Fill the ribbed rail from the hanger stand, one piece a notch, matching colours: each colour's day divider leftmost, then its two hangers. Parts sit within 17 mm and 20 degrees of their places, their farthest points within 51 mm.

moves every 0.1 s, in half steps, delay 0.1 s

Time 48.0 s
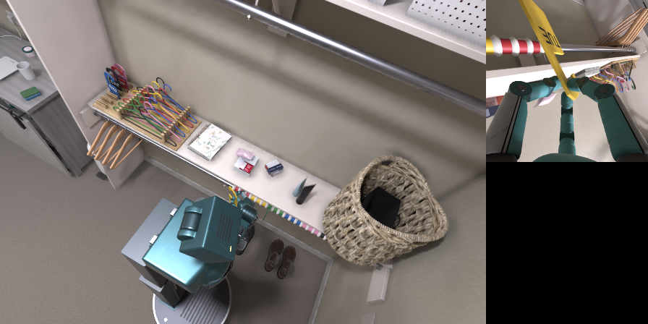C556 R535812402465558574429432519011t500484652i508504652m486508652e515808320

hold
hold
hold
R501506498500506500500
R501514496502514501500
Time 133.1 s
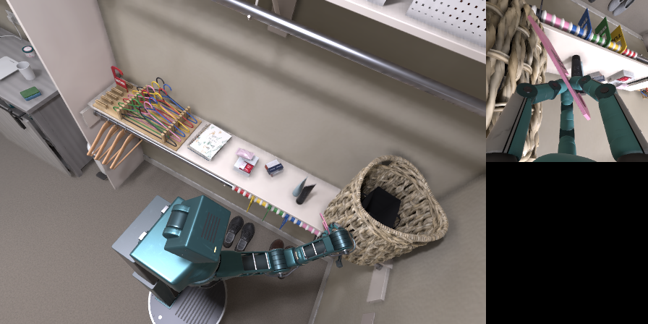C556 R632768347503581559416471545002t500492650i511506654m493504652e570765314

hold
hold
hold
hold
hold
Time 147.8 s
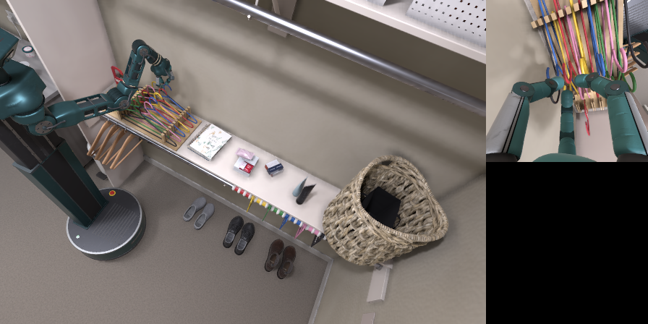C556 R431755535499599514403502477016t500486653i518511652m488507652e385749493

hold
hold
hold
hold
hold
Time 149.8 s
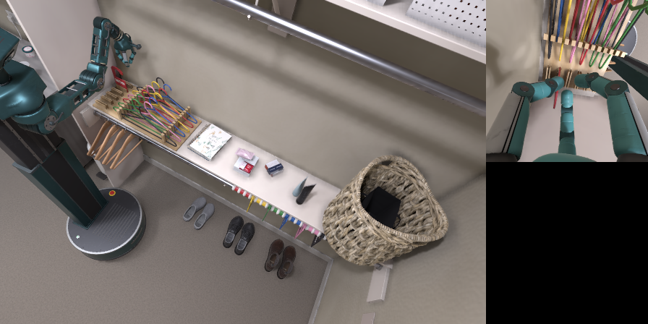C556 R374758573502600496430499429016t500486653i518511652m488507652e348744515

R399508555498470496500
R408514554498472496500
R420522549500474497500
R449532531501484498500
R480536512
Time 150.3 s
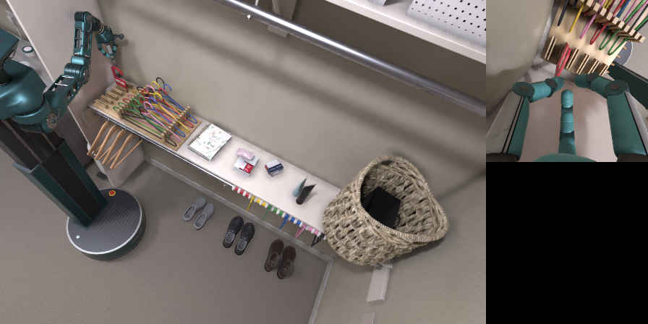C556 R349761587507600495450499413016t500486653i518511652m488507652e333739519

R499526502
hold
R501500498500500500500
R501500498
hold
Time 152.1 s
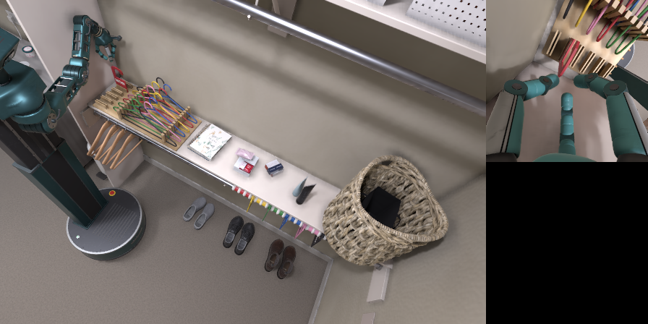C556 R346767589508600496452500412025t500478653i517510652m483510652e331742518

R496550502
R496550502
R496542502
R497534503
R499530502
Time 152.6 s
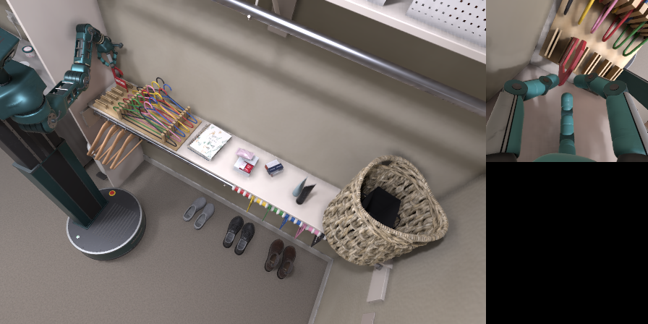C556 R345779589508600496452500412025t500478653i517510652m483510652e330749516

R500520503
R500514503
hold
hold
hold
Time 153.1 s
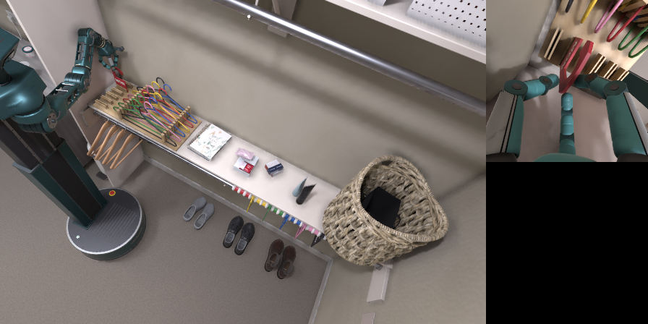C556 R345784590508600496452500412025t500478653i517510652m483510652e330751516

R500500500t500509500i494497500m506497500
Ri494497501
Rt500510500i494497501m506497501
Rt500509499i495497500m505497500
Rt500509498
Rt500513495i494496498m506496498
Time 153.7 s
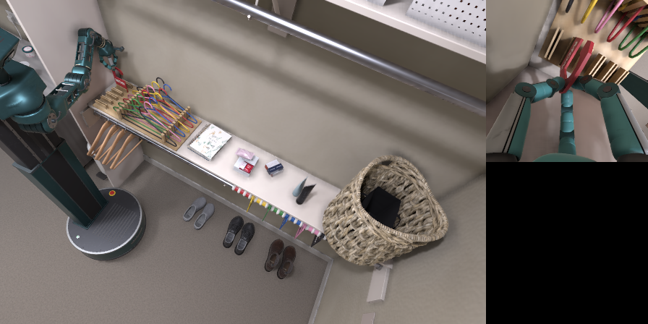C556 R345784590508600496452500412010t500488653i512507653m488507654e330751516

Rt500516493i491495497m509495497
Rt500519490i489494495m511494495
Rt500521488i488493494m513493493
Rt500522486i488493493
Rt500522485
hold
R501496498501500498500
R500482500
R500462500
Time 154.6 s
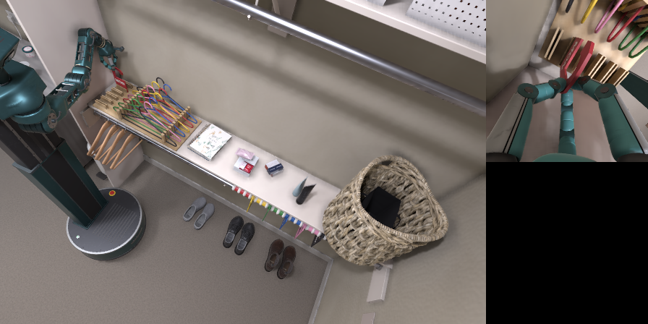C556 R345784590508600496452500412006t500490653i510506654m490506654e330751516

R500432500
R505412497502500501500
R526402490506504505500
R549406480511510509500
R565410473514512511500
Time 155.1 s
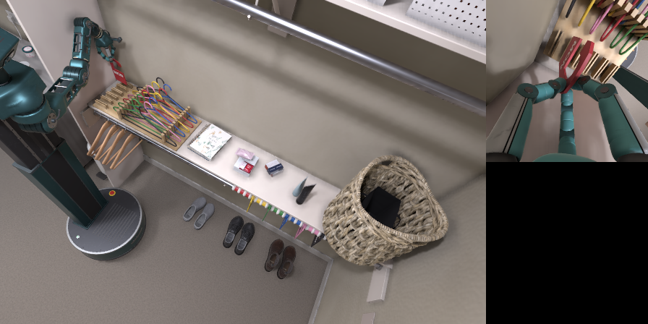C556 R347767590507600498451501413006t500490653i510506654m490506654e332742518

R570414467516512513500
R573420461516512513500
R575422458517514511500
R578428455515514510500
R580434454517512508500
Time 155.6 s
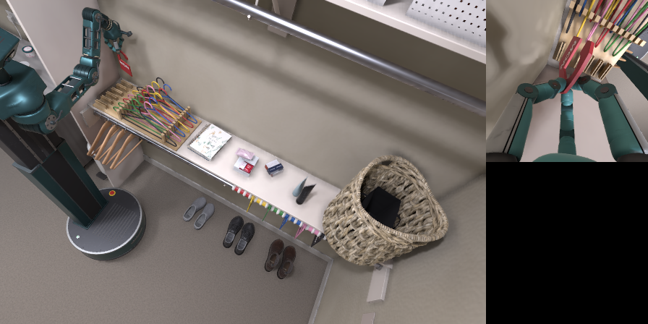C556 R365745581497599512441508419006t500490653i510506654m490506654e346738517

R587440452517512508500
R589444451517514508500
R589452446518514507500
R591458445518514507500
R590468439516514505500
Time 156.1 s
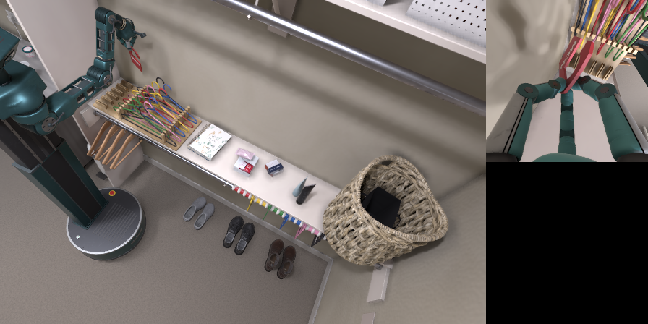C556 R387729569492596528431515429006t500490653i510506654m490506654e365734511

R591474435515516504500
R589486431513516503500
R589492428513518503500
R587500424513518503500
R584506421510518503500
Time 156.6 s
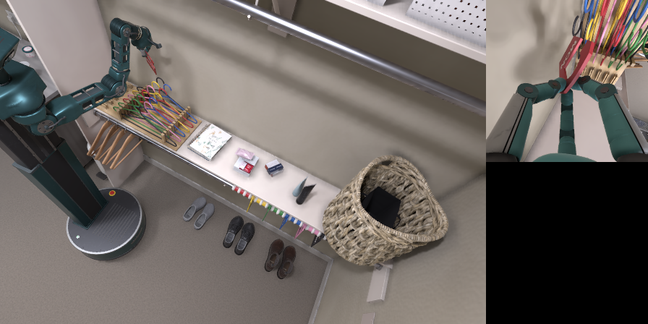C556 R410724553494591542422521442006t500490653i510506654m490506654e383736499

R578512419509518502500
R573516415509518502500
R569522411509520502500
R563526409507520501500
R557532407506520502500
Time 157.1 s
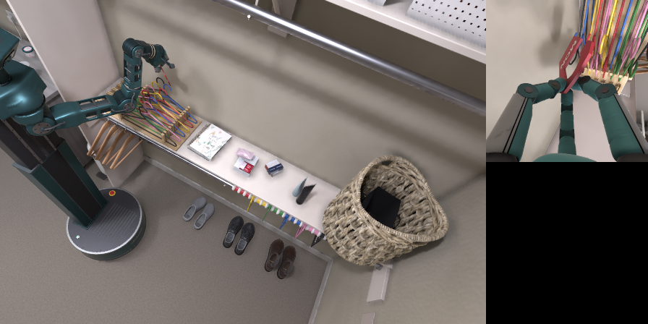C556 R431727532500587550413524458006t500490653i510506654m490506654e396743482

R554536405506520502500
R546538404506522502500
R542540403504522501500
R535544402505522504500
R531546401505522504500
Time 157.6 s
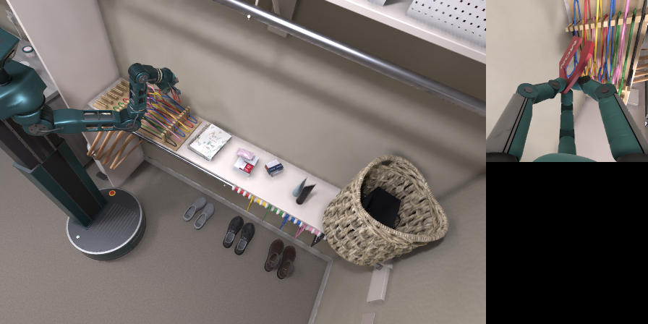C556 R444736508508584554406525476006t500490653i510506654m490506654e403755464

R525548399505524504500
R519550400503524503500
R512554399503526505500
R505556401503526505500
R498558403503528505500
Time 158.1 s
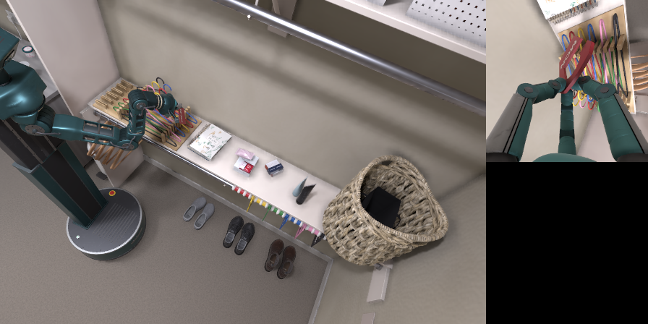C556 R450747485517582555403523496006t500490653i510506654m490506654e401768446

R493562407505530507500
R486566409505530507500
R481568412505532509500
R474572417505532509500
R467574422507534511500
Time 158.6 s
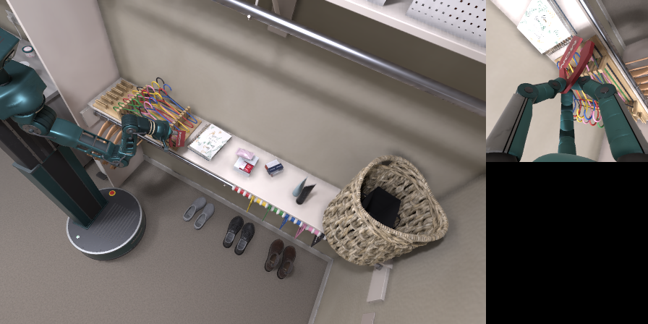C556 R449765458527580553405516525006t500490653i510506654m490506654e392783432

R462572429507534511500
R460564437506532512500
R466548452504524508500
R477532468501516506500
R490516484500508503500
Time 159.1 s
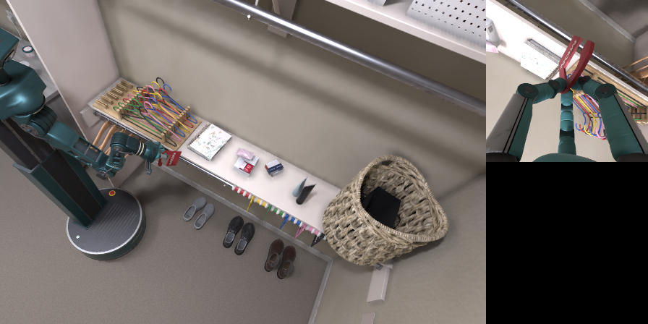C556 R440782440535580549414506551006t500490653i510506654m490506654e376796426

hold
hold
hold
hold
B504500499
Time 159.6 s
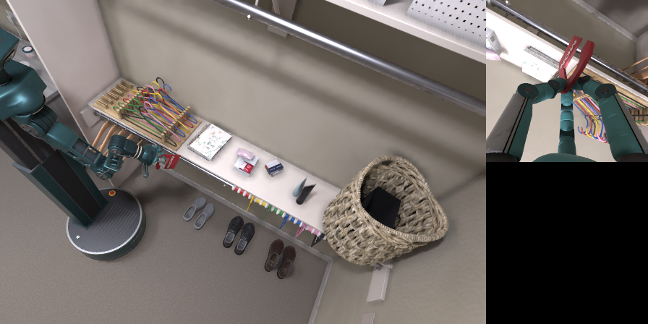C556 R439784438535580548416504554006t500490653i510506654m490506654e374797425

B510500498
B518500496
R507502498502500501500 B525500494
B532500492
B539500490
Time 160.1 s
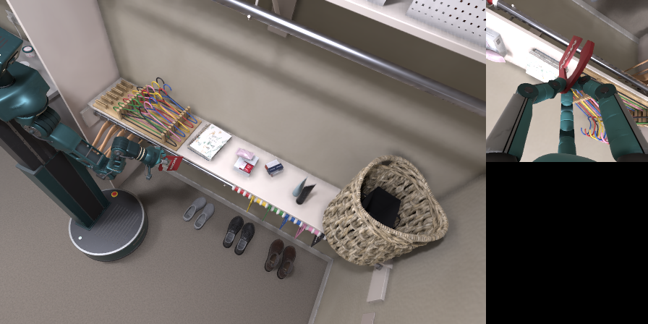C556 R444784435536580548417505555006t500490653i510506654m490506654e380797422

R501502498 B546499489
B551499487
B556499487
B561499487
B566499485
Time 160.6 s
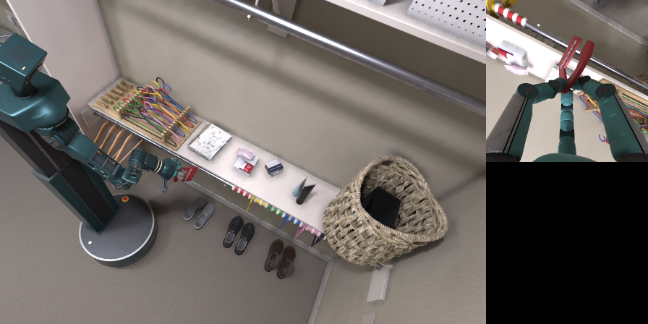C556 R463784421537580547419504558006t500490653i510506654m490506654e401797410

B570499484
B572499484
B575499483
B576499482
B576499481
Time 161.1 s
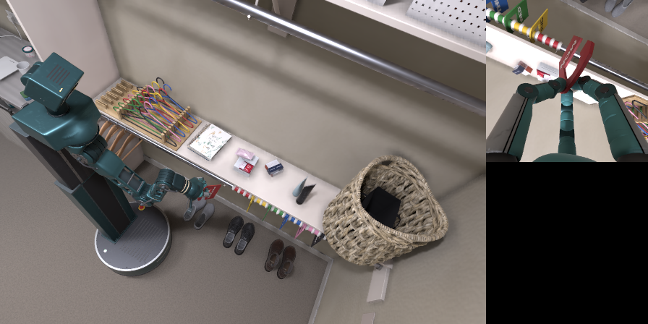C556 R497784396540580544422504563006t500490653i510506654m490506654e432797390

B576499482
B575499482
B574499482
B571499483
B568499484
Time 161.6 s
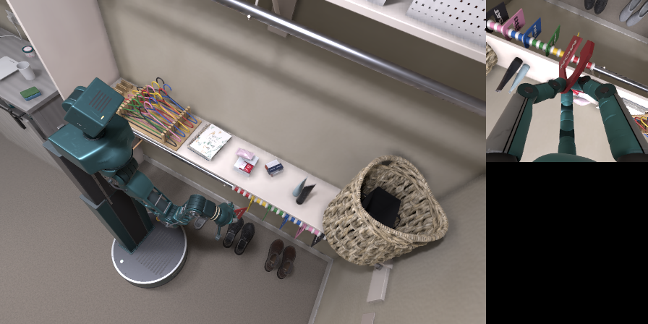C556 R530784367543580542427504568006t500490653i510506654m490506654e464797366

B564499485
B560499485
B555499487
B550499489
B544499491
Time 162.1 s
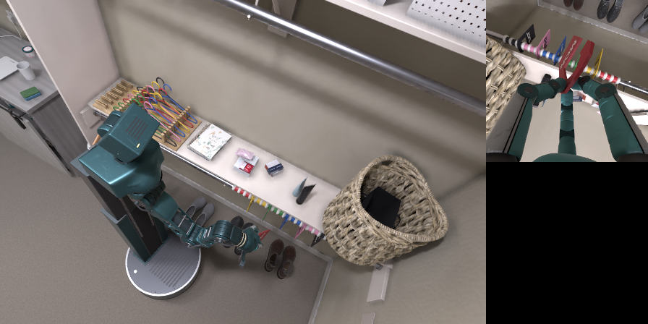C556 R555784342545580539431504572006t500490653i510506654m490506654e489797344

B537499492
B530499494
B523500496
B516500498
B508500498
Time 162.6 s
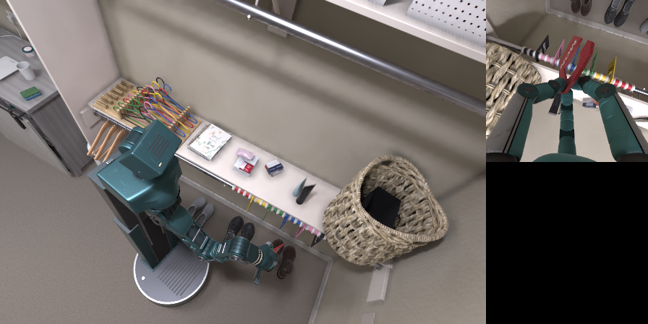C556 R569784327546580538433504574006t500490653i510506654m490506654e503797332

hold
hold
hold
hold
hold
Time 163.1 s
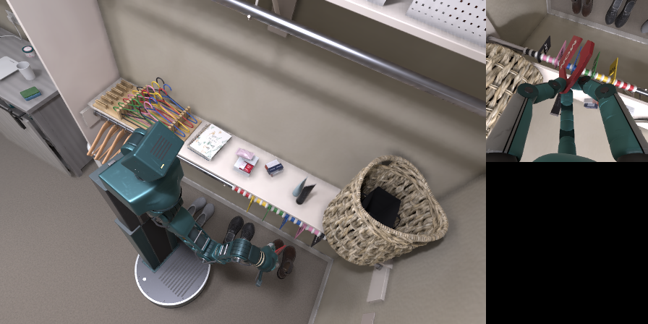C556 R570784326546580538433504574006t500490653i510506654m490506654e504797330

hold
hold
hold
R499500502
R499510504503504503500
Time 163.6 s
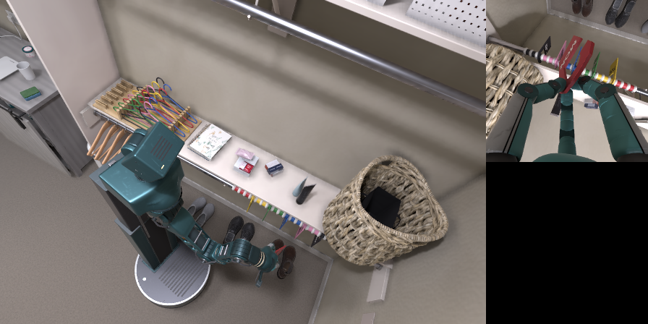C556 R570784326546580538433504574006t500490653i510506654m490506654e504797330

R502526510508510506500
R502546517513518513500
R500560523515522517500
R496572527515526520500
R494576526515530520500
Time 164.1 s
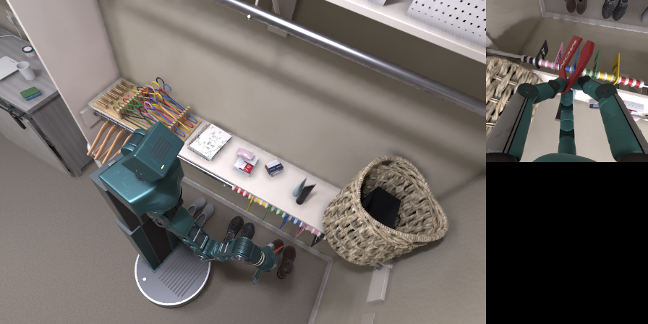C556 R570793329544581539442493581006t500490653i510506654m490506654e501800334

R492582527514532521500
R489582527514532521500
R488584531512530520500
R486584533512530520500
R484584533511532522500
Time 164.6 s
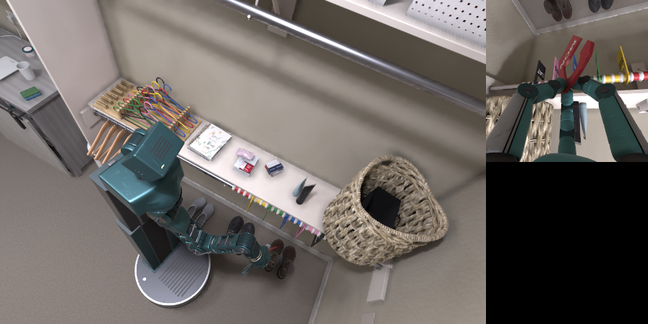C556 R568811335540583538466475590006t500490653i510506654m490506654e492805343

R484584533511532522500
R484582533512532520500
R481582533512532520500
R478582536512532520500
R477580538512532520500
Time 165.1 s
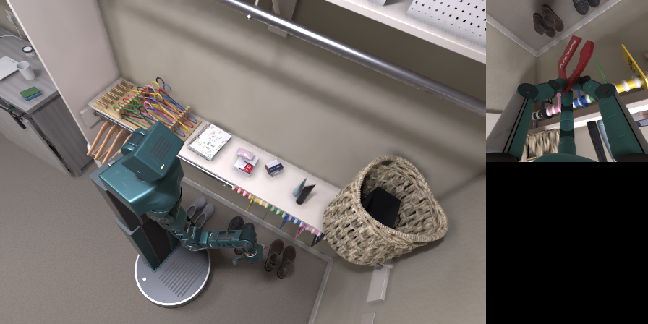C556 R563836345534587536501461592006t500490653i510506654m490506654e485808347

R477576538512532520500
R477574538514532521500
R476570540515532520500
R473566540515532520500
R473560540515532517500
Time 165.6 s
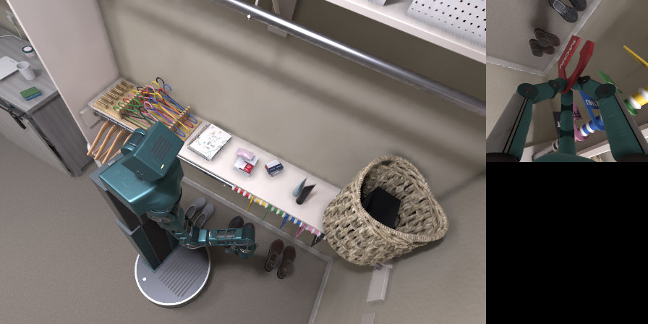C556 R557856355529588537534454582006t500490653i510506654m490506654e482809350

R470554540515532517500
R470548540516530518500
R472542541519530518500
R473536543519530518500
R472532541517530517500
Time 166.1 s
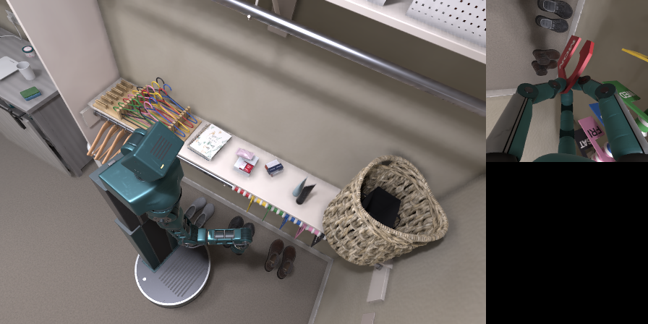C556 R550869366526587542562452562006t500490653i510506654m490506654e480809351

R472526541519530515500
R470522540520532516500
R470516540520530516500
R472510541522530515500
R472506541522530515500
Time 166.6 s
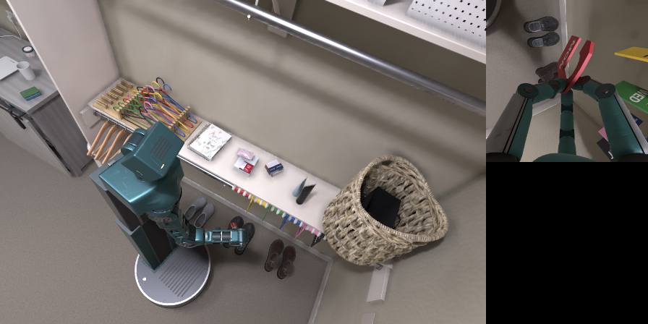C556 R542876377526583549583455533006t500490653i510506654m490506654e476810351

R473502540523530516500
R473498540524528514500
R473496540524528514500
R473492540523528513500
R473490540523528513500
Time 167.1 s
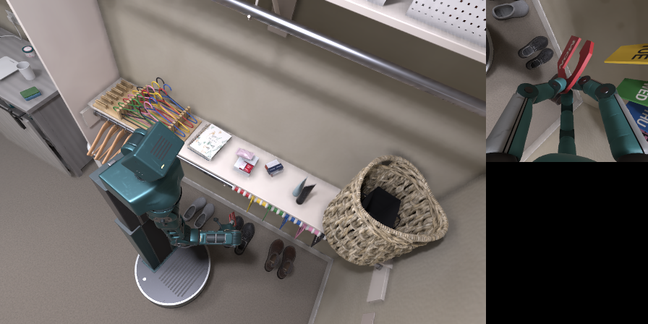C556 R535876387529576557593463501006t500490653i510506654m490506654e470811351

R474488538524528514500
R476486537524530514500
R478484534524528514500
R476484532524528514500
R476482530523528516500
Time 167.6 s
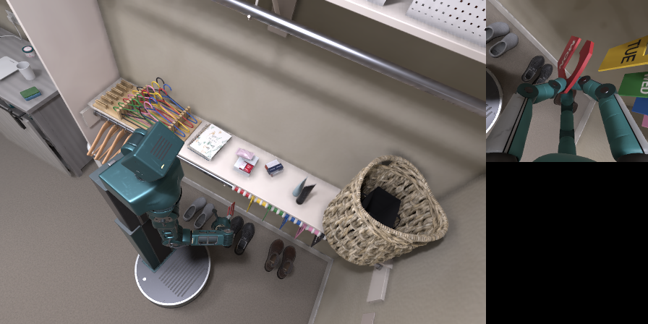C556 R529873397536568563593478471006t500490653i510506654m490506654e461811350

R477478528522526518500
R491466534517520514500
R504456539514512508500
R515450543507506503500
R519452541
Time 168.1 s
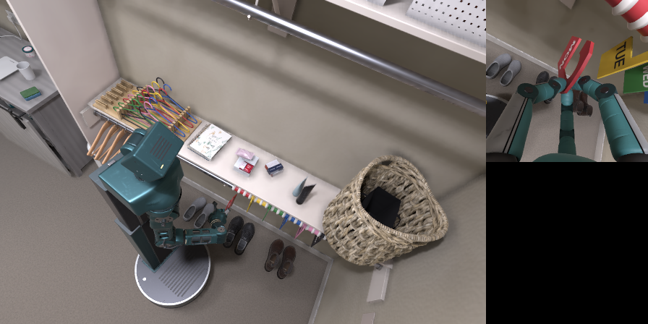C556 R525867405541563566587495451006t500490653i510506654m490506654e455811349

R520458536
R517464529
R516468525
R514468524
R514470524
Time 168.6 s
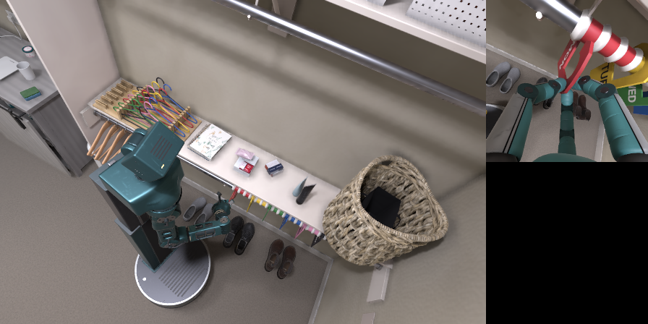C556 R530855415541562567586497450006t500490653i510506654m490506654e458811349

R513472526
R513478526
R516484525
R514494524
R512502523
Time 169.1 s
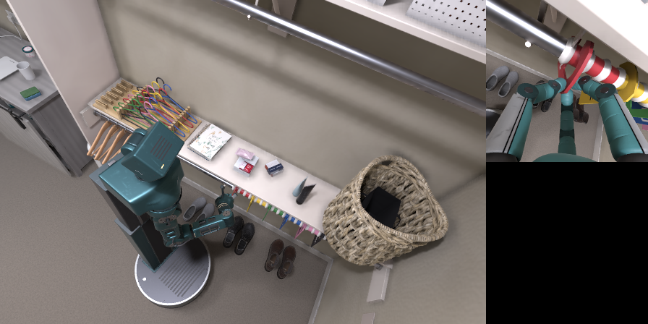C556 R533848422541562567586497450006t500490653i510506654m490506654e463811351

R509508518
R505514509
R502510504
hold
hold
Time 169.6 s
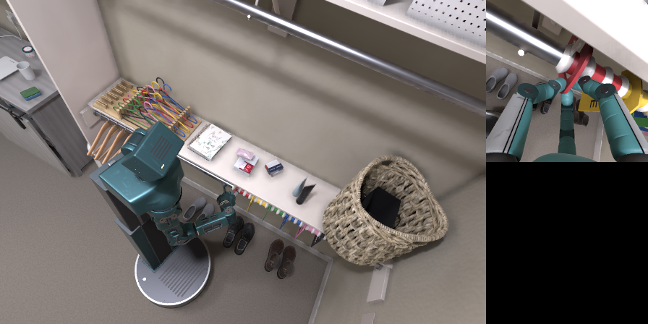C556 R535850425541562567586497450006t500490653i510506654m490506654e466811352

Rt500492499i499500500m501500500
hold
Rt500493498
Rt500492498m499500500
Rt500493501i501501500m499501500
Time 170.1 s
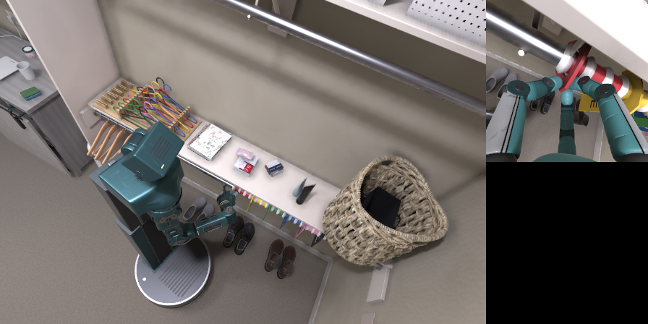C556 R535850425541562567586497450010t500483651i510506654m490506654e466811352

Rt500496502i502501499m498501499
Rt500500502
hold
hold
hold
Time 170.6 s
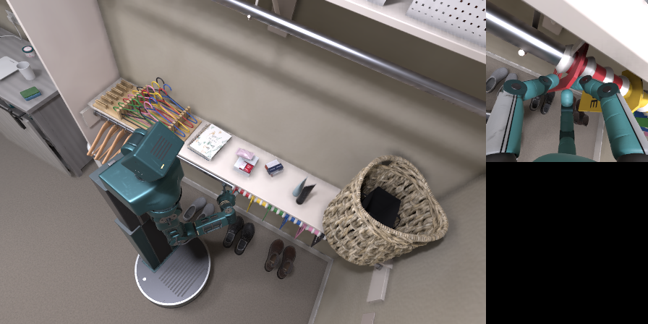C556 R535850425541562567586497450015t500478653i511507653m489507653e466811352

R493500484
R483500463
R469500439i501500500
R459498423499500502500
R460486429497506510500
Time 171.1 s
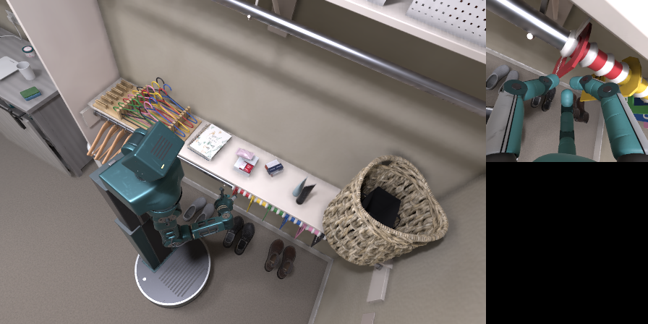C556 R531850417541562567586497450016t500478653i512507653m488507653e461811350

R467470445495514519500
R474458466493520525500
R479452478492522529500
R483448483493522531500
R481448482493522531500
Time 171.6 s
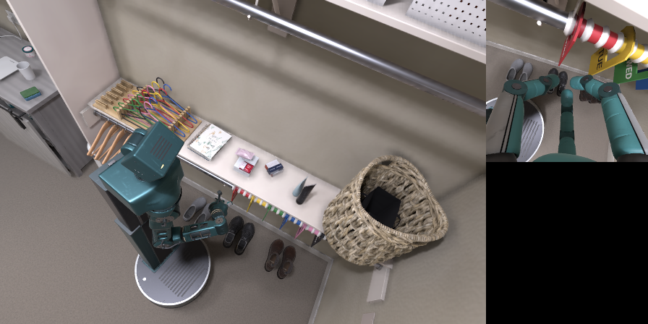C556 R523841405537573558578510438016t500478653i512507653m488507653e452811348

R479448481492524532500
R481448482492524532500
R484450485492524529500
R487452487492526529500
R492454488492526529500
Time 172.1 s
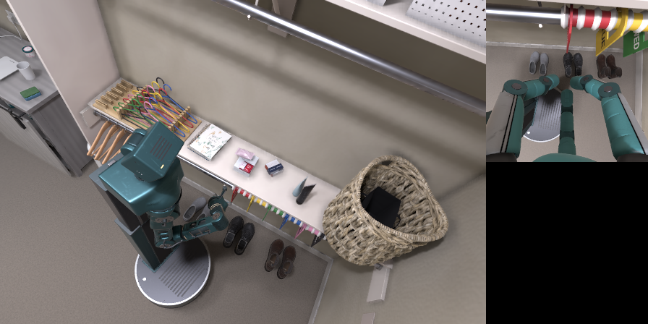C556 R519828400526585545558524422016t500478653i512507653m488507653e454811349

R498454490493528528500
R507456495494528526500
R514460501494526523500
R516468505496520517500
R512478507497514510500
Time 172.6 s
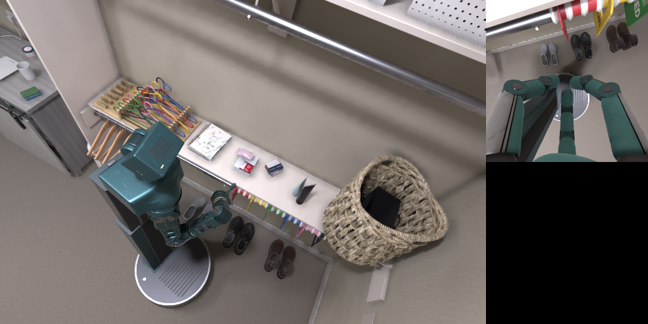C556 R519817399515592535532529410016t500478653i512507653m488507653e465811351

R506490505499508504500
hold
hold
hold
B500500501
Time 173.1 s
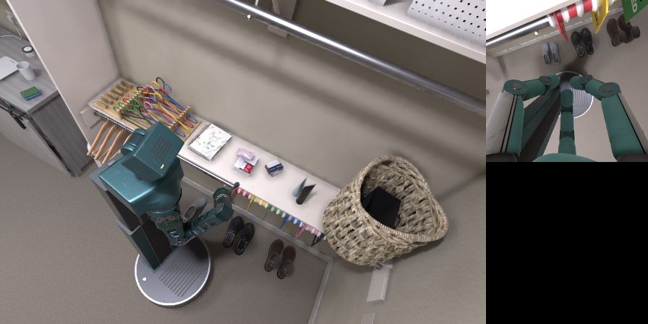C556 R520816399514593534526529408016t500478653i512507653m488507653e469811352

B500500507
B500500519
B500500535
B500500549
R500500503 B500500560
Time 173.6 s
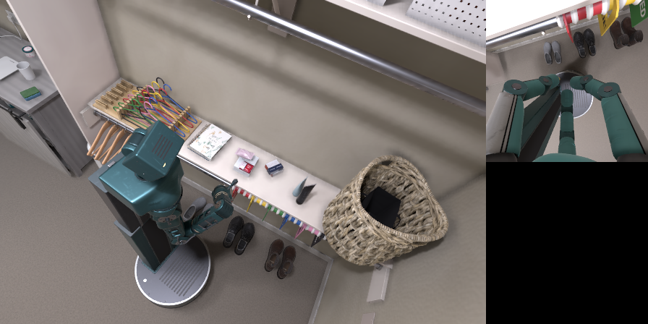C556 R519816403513593534531529410016t500478653i512507653m488507653e469811353

B500500568
B500500575
B500500578
B500500578
B500500576
